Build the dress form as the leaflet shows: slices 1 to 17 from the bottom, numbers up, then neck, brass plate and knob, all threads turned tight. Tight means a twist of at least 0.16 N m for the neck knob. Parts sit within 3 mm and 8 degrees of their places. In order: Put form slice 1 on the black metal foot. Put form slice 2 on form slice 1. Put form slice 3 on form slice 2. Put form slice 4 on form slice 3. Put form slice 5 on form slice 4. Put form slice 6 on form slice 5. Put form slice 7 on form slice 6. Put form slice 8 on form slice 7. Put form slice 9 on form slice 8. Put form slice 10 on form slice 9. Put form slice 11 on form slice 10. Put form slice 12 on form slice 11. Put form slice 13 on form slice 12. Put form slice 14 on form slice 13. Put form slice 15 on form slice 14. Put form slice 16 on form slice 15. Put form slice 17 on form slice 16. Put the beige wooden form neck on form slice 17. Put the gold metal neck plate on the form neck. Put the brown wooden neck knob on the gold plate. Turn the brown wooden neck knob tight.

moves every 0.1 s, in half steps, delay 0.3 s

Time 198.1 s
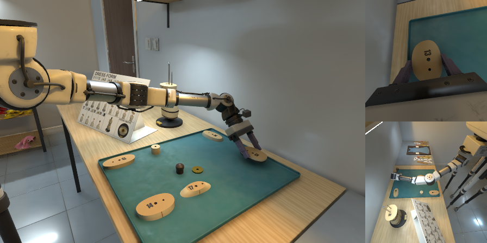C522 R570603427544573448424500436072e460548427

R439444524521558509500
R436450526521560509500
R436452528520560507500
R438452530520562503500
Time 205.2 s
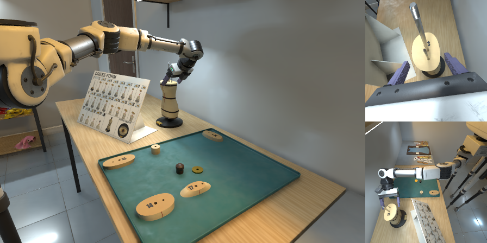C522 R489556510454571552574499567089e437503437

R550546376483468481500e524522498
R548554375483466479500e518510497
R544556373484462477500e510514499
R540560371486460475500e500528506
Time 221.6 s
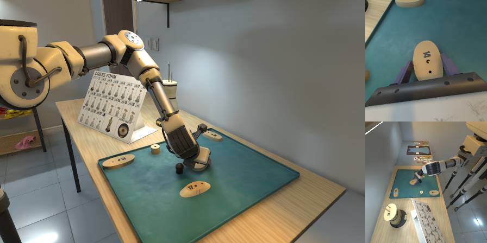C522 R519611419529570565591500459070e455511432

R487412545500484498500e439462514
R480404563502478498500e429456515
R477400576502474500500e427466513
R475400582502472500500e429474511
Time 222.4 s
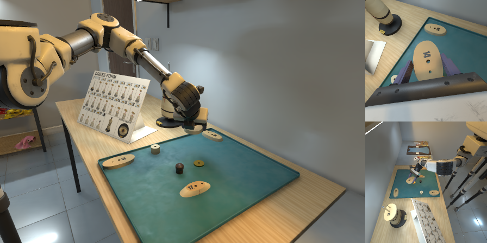C522 R512577440513570571598499483070e430498437

R470412592502468500500e470500502
R468416596502466500500e484484495
R468416596502466502500
R468418596500468502500
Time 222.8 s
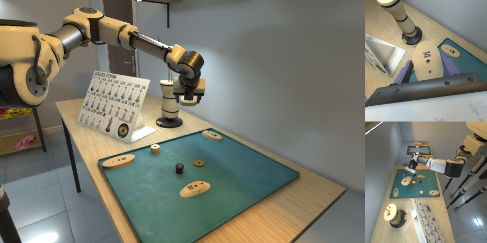C522 R506557459496570572600499507070e422495437

R468420596500468500500
R466424598502468500500
R465430601502468500500e528486492
R465440601502470500500e540490493
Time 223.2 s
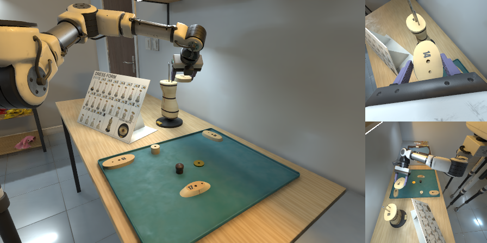C522 R499539480477570568595500531070e422491435

R464458597502474500500e538502495
R464480591500480500500e534514500
R463502583500486498500e526520504
R465516572502492500500
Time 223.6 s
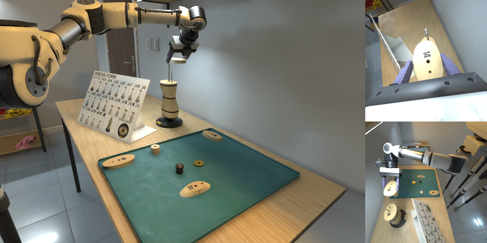C522 R491525501462570561585500553070e429489434

R471518550502496500500
R484516529
R493508513
hold
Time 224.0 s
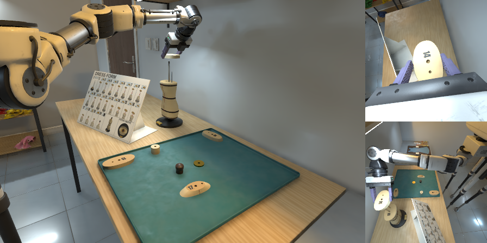C522 R482525518457571556579500561070e433494435

hold
hold
R500500500
R500504500
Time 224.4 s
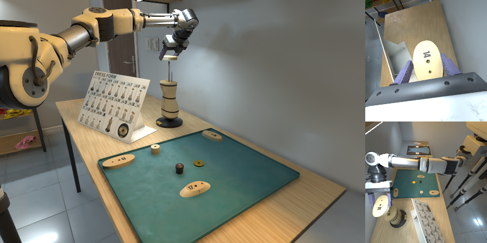C522 R481527520457570556579499561070e433494435

R502510500
R502516500
R502520500
R500520500
R500516500
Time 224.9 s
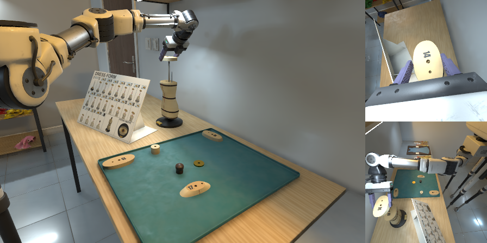C522 R481528520457570557579499561070e433495435

R500512500
R500510500
R500508500
hold
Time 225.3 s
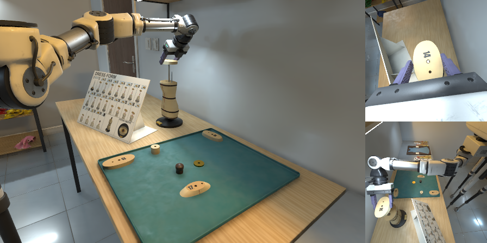C522 R481532520457570557579499561070e432497436

hold
R498500500
R498494500
hold
R500498500
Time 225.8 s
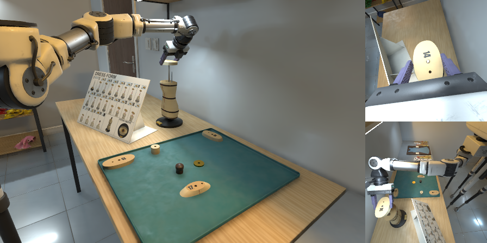C522 R481532520457570557579499561070e432497436

R500504500
R500506500
R500508500
R500508500
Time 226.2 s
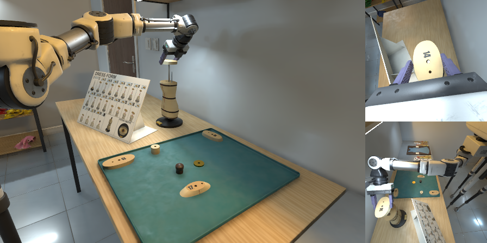C522 R481532521457570557579499561070e432497436

R500506500
hold
hold
hold
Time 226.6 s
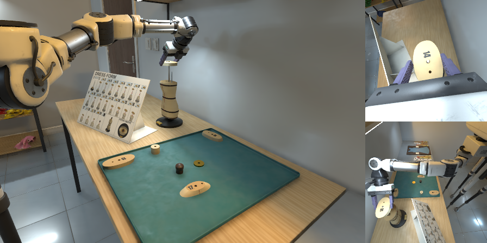C522 R481533521457570557579499561070e432498436

R500510500
R500520500
R500534500e496506502
R500544500
R500548500
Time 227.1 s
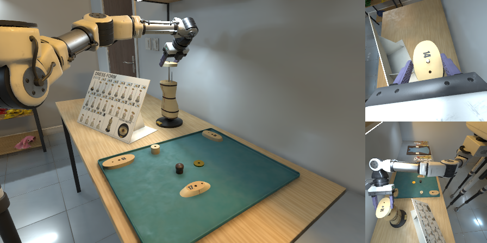C522 R481536521457570557579499561070e431499437

R500550500
R500550500
R502544500
R502534498
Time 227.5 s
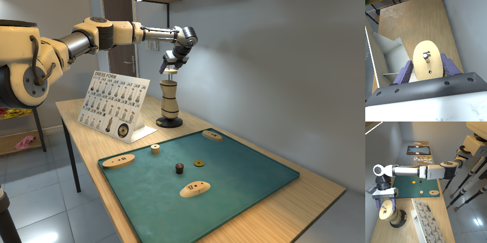C522 R481546521457570556579499561070e431503438

R500522498
R500510500
hold
R500502500
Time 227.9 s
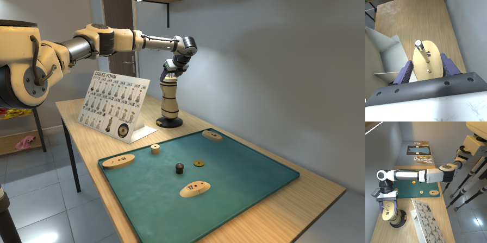C522 R481553521457570557579499561070e430506439

hold
R500502500500500500517
hold
hold
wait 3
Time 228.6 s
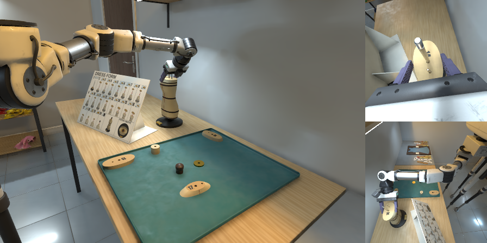C522 R481553521457570557579499561070e430506439

hold
R507496489
R519494477
R533490454498502500500e508484495
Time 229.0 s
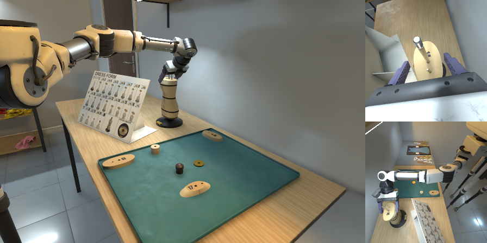C522 R481554521457570557579499561087e430507439

R544490433498506498486e502480496
R545496417496514496500e484478497
R536506409490522495500
R518522407486530493500
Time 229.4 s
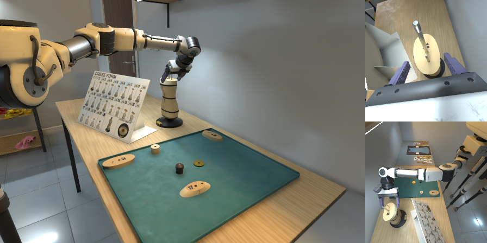C522 R488552511459571557580499559087e431504438

R496538406481540491500
R475552401475548492500
R461560394471554492500e379516496
R451566391472556494500e377522488
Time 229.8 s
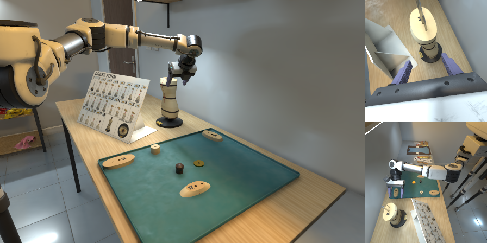C522 R492556491475578558592500540073e418502439

R445566389470556496500e378528480
R439568392470558500500e388534473
R435568392470558504500e396536469
R433568392470556506500e410536466
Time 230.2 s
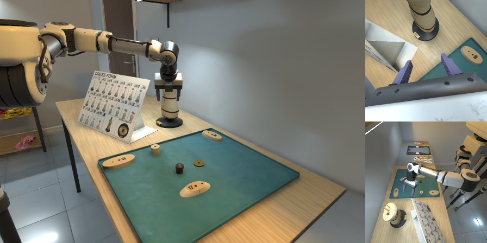C522 R482570469500589546600500500073e393506437

R431566394472556508500e415530462
R427566397473556512500e429524463
R425564399475556514500e439520464
R430558408479550515500
